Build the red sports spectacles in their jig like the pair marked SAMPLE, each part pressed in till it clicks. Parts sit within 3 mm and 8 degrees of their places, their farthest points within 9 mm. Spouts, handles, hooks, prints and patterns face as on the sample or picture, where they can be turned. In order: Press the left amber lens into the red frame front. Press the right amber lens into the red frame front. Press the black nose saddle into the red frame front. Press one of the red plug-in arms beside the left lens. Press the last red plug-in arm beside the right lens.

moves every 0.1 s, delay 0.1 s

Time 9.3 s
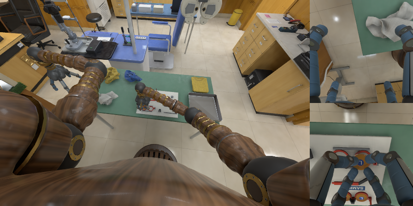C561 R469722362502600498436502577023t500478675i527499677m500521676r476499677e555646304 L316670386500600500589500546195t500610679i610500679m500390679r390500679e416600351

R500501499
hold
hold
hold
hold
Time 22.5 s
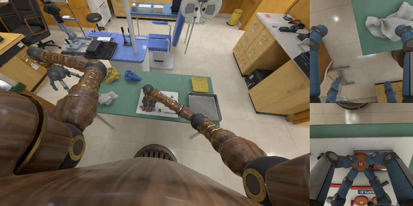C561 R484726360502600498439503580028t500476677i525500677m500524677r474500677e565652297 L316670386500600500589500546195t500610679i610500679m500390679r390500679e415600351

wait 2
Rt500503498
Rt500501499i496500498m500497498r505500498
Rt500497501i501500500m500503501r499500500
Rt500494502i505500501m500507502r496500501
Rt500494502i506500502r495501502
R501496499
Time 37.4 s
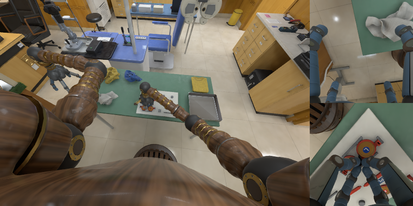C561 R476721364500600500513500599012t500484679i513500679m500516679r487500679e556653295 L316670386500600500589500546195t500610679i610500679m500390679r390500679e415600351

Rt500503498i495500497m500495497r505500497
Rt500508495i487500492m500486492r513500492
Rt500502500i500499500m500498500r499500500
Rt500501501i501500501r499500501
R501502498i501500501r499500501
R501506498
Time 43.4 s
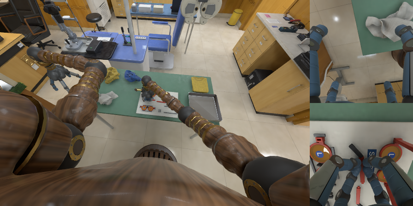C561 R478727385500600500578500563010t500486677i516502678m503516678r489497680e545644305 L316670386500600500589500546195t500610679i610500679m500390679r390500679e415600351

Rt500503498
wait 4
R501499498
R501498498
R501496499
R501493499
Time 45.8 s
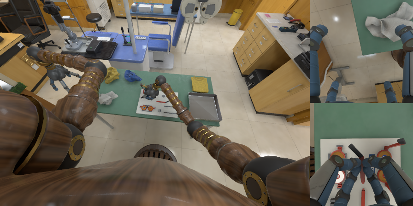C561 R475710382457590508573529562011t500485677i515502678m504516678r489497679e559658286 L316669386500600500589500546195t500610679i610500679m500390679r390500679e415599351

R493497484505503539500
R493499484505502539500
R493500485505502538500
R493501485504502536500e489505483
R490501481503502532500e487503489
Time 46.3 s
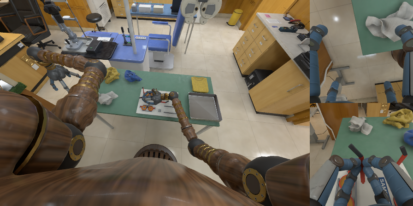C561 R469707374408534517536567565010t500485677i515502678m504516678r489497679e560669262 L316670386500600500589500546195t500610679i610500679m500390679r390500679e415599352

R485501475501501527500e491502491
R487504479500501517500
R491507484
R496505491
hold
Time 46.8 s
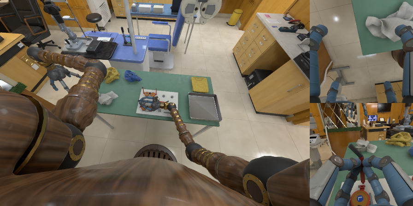C561 R463708364402503518514574565010t500485677i515502678m503516678r489497679e556671256 L316670386500600500589500546195t500610679i610500679m500390679r390500679e415600352

hold
hold
R500502499
R500505499
R500507499500499500500
R501507499
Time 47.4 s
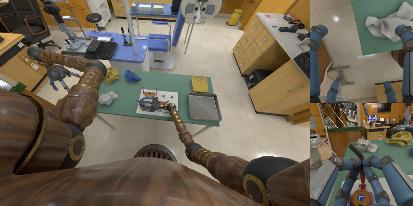C561 R462709364402503518514575565010t500485677i515502678m503516678r489497679e556671256 L316670386500600500589500546195t500610679i610500679m500390679r390500679e415600352

R501506499500499499500
R501506498
R500503499
R500501499
hold
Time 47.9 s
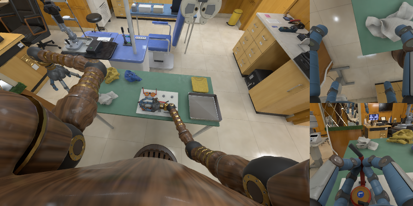C561 R462713364401503517514574565010t500485677i516501678m504515677r489497679e555670259 L316670386500600500589500546195t500610679i610500679m500390679r390500679e415600352

hold
Rt500503499i494499497m496494497r508503495
Rt500501500i497499499m496498499r502503497
R503500498t500498501i501499501m496501501r496503499
R507500497t500497501i502499501m496503501r494503500
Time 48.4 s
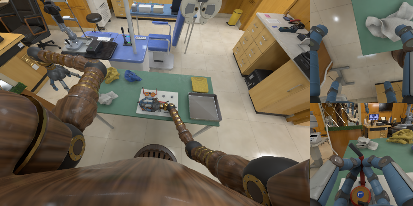C561 R462713364401504517514574565011t500485678i515501678m503515677r488497679e555670259 L316670386500600500589500546195t500610679i610500679m500390679r390500679e415600352

R509499497t500497501i503499501m497503501r494503500
R510499497i502499501m498502501r495502501
R508499498r498501500
hold
Rt500501500m500499500r501500500
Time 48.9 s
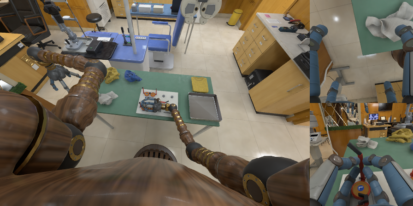C561 R466713364402504517514575565017t500482679i518500679m500519679r481500679e556670257 L316670386500600500589500546195t500610679i610500679m500390679r390500679e415600352

R500498499
hold
R502495498t500505500i494500500m500494500r505500500
R504490498
R503484498500499494500t500505500i494500499m500494499r505500500
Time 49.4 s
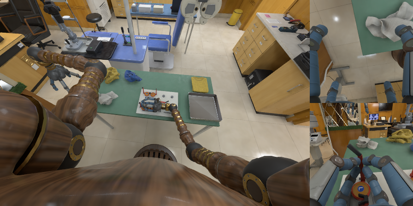C561 R467712363402504517514574565011t500485679i516500680m500516680r484500679e556670256 L316670386500600500589500546195t500610679i610500679m500390679r390500679e415600351

R501479498501499484500t500505500i493500499m500493499r505500500
R500478499504498475500t500505500r505500500
R498480499507496470500t500506499i494500499m500494499r506500499
R497483499508495467500t500503498i496500498m500496498r504500498
R496484498509492467500t500506497i491500496m500491496r508500496e501496522
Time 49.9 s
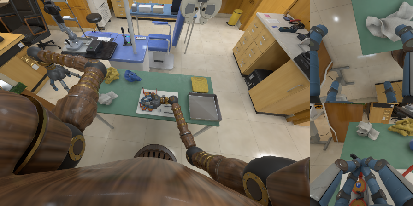C561 R467703363410541514538559571003t500489680i512500681m500512681r488500681e556672251 L316670386500600500589500546195t500610679i610500679m500390679r390500679e415600352

R495485499508490467500r508500496
R495486499507488467500
R493486498506486467500t500506497i491500495m500491495
R492487498505485468500
R491487497503484468500i492500495m500492495r508500496
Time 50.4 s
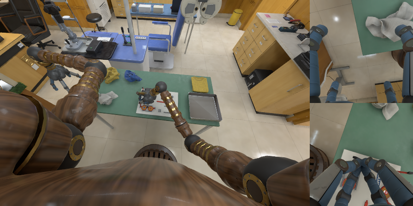C561 R465697363448585509546519587001t500490680i511500681m500511681r488500680e555667267 L316670386500600500589500546195t500610679i610500679m500390679r390500679e415599352

R490488497500483468500
R489487497499482471500t500505497
R489485496498481475500i492501496m499492496r507499496
R489487495498483482500
R491492496499490492500
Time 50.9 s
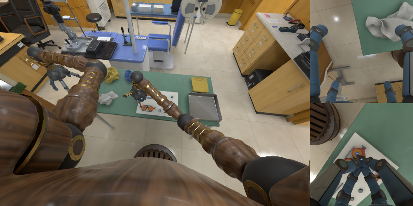C561 R461691361493600501523501597002t500490680i511500680m500511680r488500680e544651296 L316670386500600500589500546195t500610679i610500679m500390679r390500679e415600351

R495498496500496498500i493501496
R499499497
Re501496505
Rm499493496r507500496
hold
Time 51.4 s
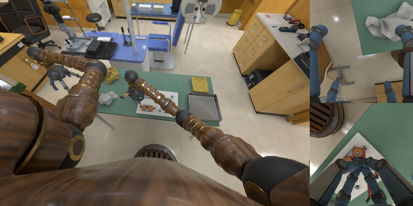C561 R458690360500600500514500599002t500490680i511501680m500511680r488500680e540647301 L316670386500600500589500546195t500610679i610500679m500390679r390500679e415600352

Rt500504497i493500496
R501501498r506500496
R502504496
R503506495i494501496
R503507495r506499497
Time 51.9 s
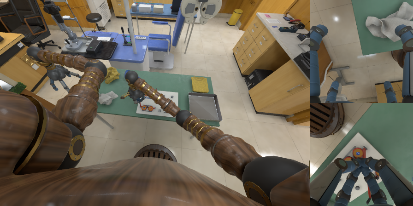C561 R459691359500600500514500599002t500489679i511500680m499511680r488500679e541647300 L316670386500600500589500546195t500610679i610500679m500390679r390500679e415599351

R502508496
R502508498
R501506499i494501497m499494496
R500503500
R499500501
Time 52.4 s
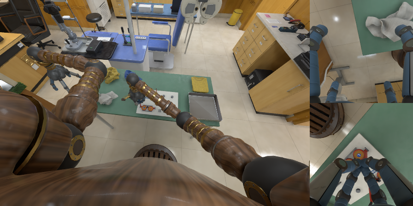C561 R459695359500600500514500599002t500489679i512501679m499511680r488500680e542649298 L316670386500600500589500546195t500610679i610500679m500390679r390500679e415599351

R499499502
R499501502t500516490i476500485m500476485r523499485
R499505500t500526482i462500471m500462471r537500472
R500507499t500522486i468500477m500468477r532500478
R501510499t500518489i473500482m501474482r526500483
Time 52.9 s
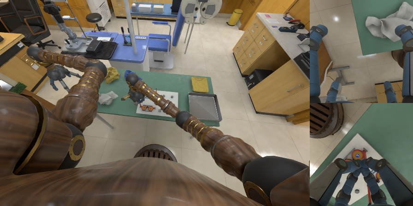C561 R458696360500600500514500599000t500491678i510501679m499509679r489500678e541649299 L316670386500600500589500546195t500610679i610500679m500390679r390500679e415599351

R502513498t500514492i479499487m503483489r520499488
R502516498499500500500t500510495i484499492m503488494r515499492
R502518499t500506498i490499496m503494498r509499496
Ri489499495
hold
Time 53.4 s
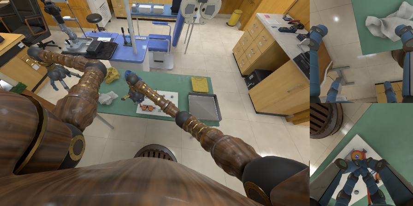C561 R457697361499600500513500599000t500491679i511502680m496506678r489502679e540649301 L316670387500600500589500546195t500610679i610500679m500390679r390500679e415600353

hold
hold
R504509498t500504499i493499497m502496498r505499498
R504502498t500501500i499500500m500499500r501500500
R503501499t500499500i501500500m500501500r499500500
R502501498t500498499i501500499m500501499r499499499
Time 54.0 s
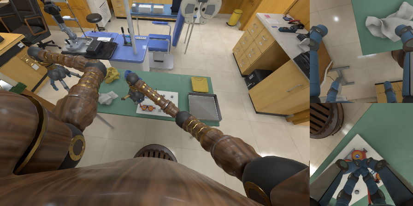C561 R458696361499600500513500599000t500491679i512502681m497507679r489502680e540649300 L316670387500600500589500546195t500610679i610500679m500390679r390500679e415600352

Rt500497500i501499499m499501499r500500498
Rt500496500i502499499m499502499r500501498
R501498498t500490501i506499499m500508500r496500499
R501494499t500484500i510499499m501513500r491500499
R501490499t500488500i510499499m502513500
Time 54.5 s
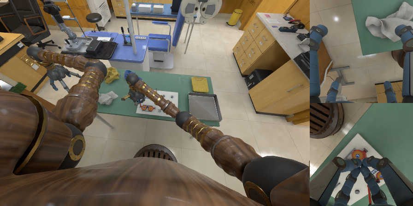C561 R458696360500600500513500599007t500486679i516502680m498512679r483501680e541649299 L316670386500600500589500546195t500610679i610500679m500390679r390500679e415599351

R501487499t500495500
R506489500500499500500i503499500r497499500
R513493502500497500500
R523502505500490500500
R532509508500481500500
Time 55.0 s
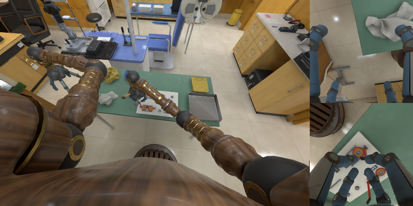C561 R461691360500600500511500599030t500475679i525500679m500525679r475500679e542648300 L316670386500600500589500546195t500610679i610500679m500390679r390500679e416599351

R535512509500470500500e527500503
R534513509500461500500e529498505
R532513509500457500500e528497505
R531512508500456500500e526496505
R531511508500456500500e526494506
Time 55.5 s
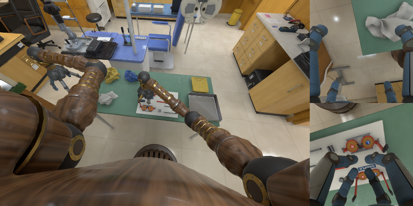C561 R478698366500600500454500589030t500475679i525500679m500525679r475500679e556650300 L316670386500600500589500546195t500610679i610500679m500390679r390500679e415599351

R530511508500457500500e526493506
R531512507500457500500e526493506
R531512507500456500500e526492506
R531511508500456500500e525490507
R531511508500456500500e525488507
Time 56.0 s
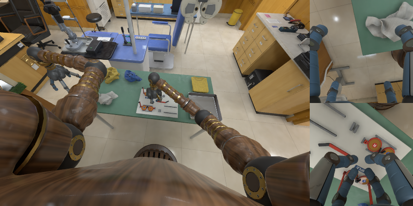C561 R494705371500600500403500525030t500475679i525500679m500525679r475500679e572647301 L316670386500600500589500546195t500610679i610500679m500390679r390500679e415599351

R531512508500457500500e525488507
R533514509500459500500e525488506
R534515509500467500500e522490503
R533516508500477500500e517493500
R523516505500488500500e509497499
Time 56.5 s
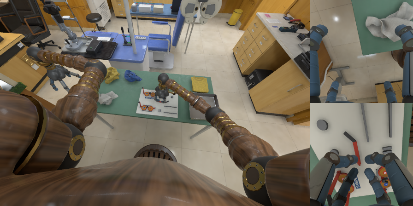C561 R511713376500600500413500451030t500475679i525500679m500525679r475500679e586642303 L316670386500600500589500546195t500610679i610500679m500390679r390500679e415599351

R512514502
R504508500
hold
hold
hold
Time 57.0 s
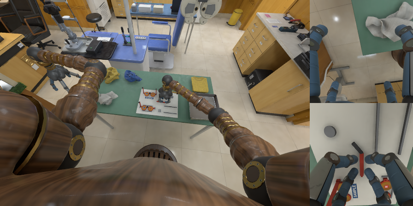C561 R518719378500600499419500442030t500475679i525500679m500525679r475500679e589642302 L316670386500600500589500546195t500610679i610500679m500390679r390500679e414599351

R500507498501500500500
R500516498
R500519499
R500516499
R500509499
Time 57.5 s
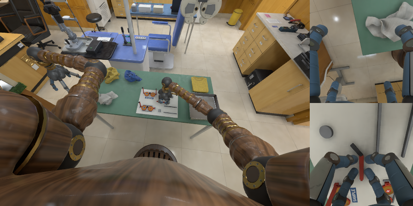C561 R517723378500600500419500442030t500475679i525500679m500525679r475500679e587643301 L316670386500600500589500546195t500610679i610500679m500390679r390500679e414599351

R501503499
hold
hold
Rt500505500i495500500m500496500r506500500
hold
Rt500505500i494500500m500495500r506500500
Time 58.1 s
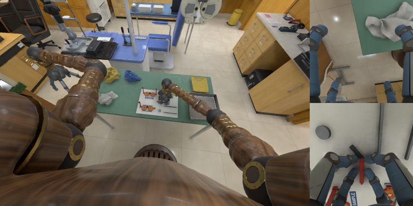C561 R517727378500600500419500442028t500476679i524500679m500524679r476500679e587644300 L316670386500600500589500546195t500610679i610500679m500390679r390500679e415599351

Rt500505500i494500499m500495500r506500499
Rt500505500i494500499m500495500r506500499
Rt500505500i494500500m500495500r506500500
Rt500506500i495500500m500495500r505500500
Rt500506500i500500499m500494500r500500499
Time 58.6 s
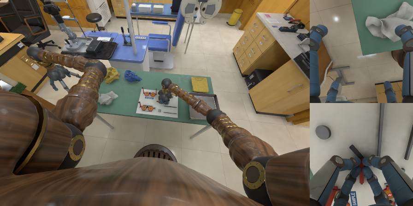C561 R517727378500600500419500442014t500484679i516500679m500518679r484500679e587644300 L316670386500600500589500546195t500610679i610500679m500390679r390500679e415599351

Rt500506499m500499499
Rt500503498i493499497m500494497r507500497
Rt500506496i488499496m500490494r511500496
Rt500506495i487499495m499488494r512501495
Ri488498494
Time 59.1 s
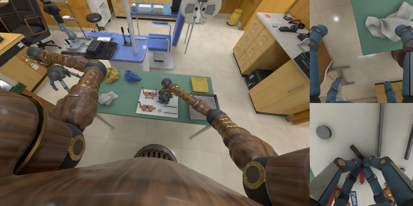C561 R517727378500600500419500442010t500488680i516502679m501517680r486499679e587644300 L316670386500600500589500546195t500610679i610500679m500390679r390500679e415600351

R501500498
hold
R501499499
R501498499
R501497499
R501495499
R501492499
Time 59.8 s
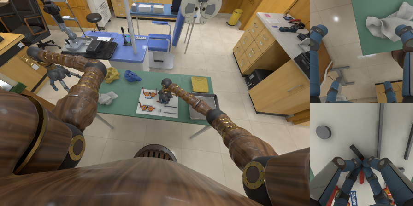C561 R517726378500600500419500442008t500487679i514503680m502515679r487498679e587644300 L316670386500600500589500546195t500610679i610500679m500390679r390500679e415599351

R501490499
R501490499
R501492498
hold
hold
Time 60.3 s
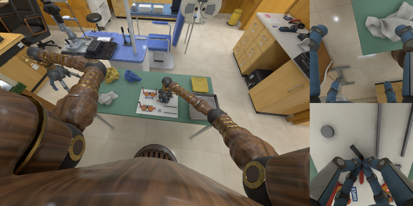C561 R518722378500600500419500442008t500487679i514503680m502515679r487498679e588643300 L316670386500600500589500546195t500610679i610500679m500390679r390500679e415599351

R500499499
hold
hold
R499494497500502500500
R497488495500507501500
